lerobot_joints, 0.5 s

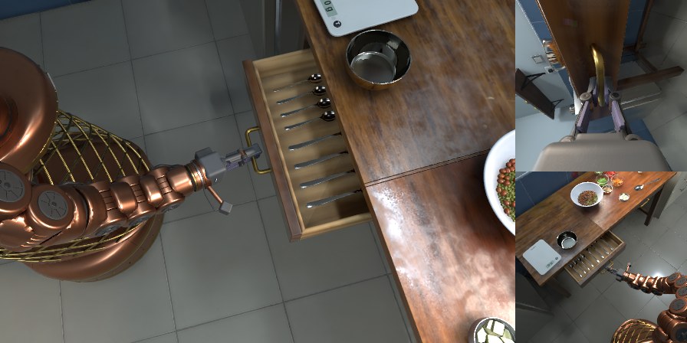R joints 27 20 31 29 87 16 -95, 627 -192 36, 93 26 -25, -26 0 -97, 9. Torso joints 425. Camera 577 -530 856, 6 33 -94, 97 -25 -3
{"j1.pos": 27.2, "j2.pos": 19.7, "j3.pos": 30.6, "j4.pos": 29.3, "j5.pos": 86.9, "j6.pos": 15.9, "j7.pos": -94.9, "grip.pos": 9, "t1.pos": 425.2}

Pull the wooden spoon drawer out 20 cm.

{"j1.pos": 28.1, "j2.pos": 19.8, "j3.pos": 30.2, "j4.pos": 29.3, "j5.pos": 86.2, "j6.pos": 16.0, "j7.pos": -94.1, "grip.pos": 58, "t1.pos": 425.2}
